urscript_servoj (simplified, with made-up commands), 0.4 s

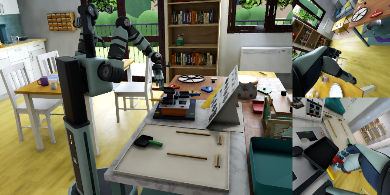R joints 159 -11 -5 128 29 -48 103, 333 -325 1018, 0 0 -100, -57 -82 0, 13, tips 13 26 104, 19 51 105, 6 51 104, -9 36 48. L joints 160 -7 -86 110 -78 -31 -15, 350 428 1197, -1 -1 -100, -100 0 1, 81, tips 13 10 103, 18 -89 104, 3 -89 105, -11 -90 102. Torso joints 719. Base. Camera -630 -1397 1518, 58 73 -36, 77 -63 -5
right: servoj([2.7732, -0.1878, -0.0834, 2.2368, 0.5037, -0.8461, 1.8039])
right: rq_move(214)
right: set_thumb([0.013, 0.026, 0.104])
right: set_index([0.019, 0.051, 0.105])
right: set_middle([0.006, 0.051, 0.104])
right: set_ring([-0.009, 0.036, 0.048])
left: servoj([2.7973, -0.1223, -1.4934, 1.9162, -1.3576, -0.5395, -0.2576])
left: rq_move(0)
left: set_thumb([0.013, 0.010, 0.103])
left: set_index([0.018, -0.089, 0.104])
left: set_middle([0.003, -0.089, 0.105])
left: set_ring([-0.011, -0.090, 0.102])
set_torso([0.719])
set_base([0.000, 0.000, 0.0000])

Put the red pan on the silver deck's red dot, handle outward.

right: servoj([2.7788, -0.1752, -0.1011, 2.2515, 0.5027, -0.8255, 1.7913])
right: rq_move(255)
right: set_thumb([0.014, 0.044, 0.097])
right: set_index([0.018, 0.042, 0.102])
right: set_middle([0.005, 0.043, 0.101])
left: servoj([2.8086, -0.1520, -1.5039, 1.9403, -1.3638, -0.5477, -0.2600])
set_base([0.023, 0.041, 0.0646])
